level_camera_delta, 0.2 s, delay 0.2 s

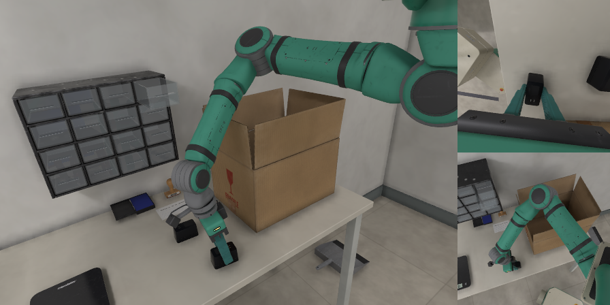R -56 576 588, 20 97 9, -41 0 91, 39. Camera 603, -3 41 91, 100 7 0

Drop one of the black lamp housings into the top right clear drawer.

R500441497500508500490
